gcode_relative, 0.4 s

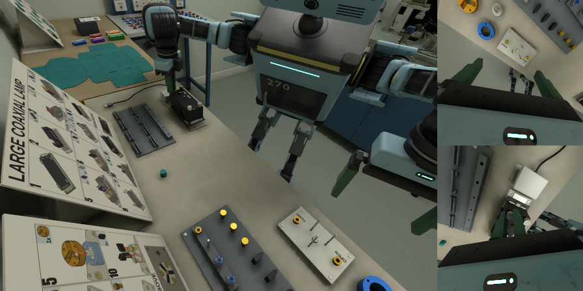R 391 -365 941, -1 0 -100, -96 -28 1, 13. L 617 273 1049, 0 0 -100, 0 -100 0, 110. Base. Camera 912 133 1349, -63 -34 -70, -52 85 6

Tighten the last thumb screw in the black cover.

T1 G91 G1 X0.3 Y0.3 Z-0.1 A-0.4 B-0.5 C-48.9 S0.4
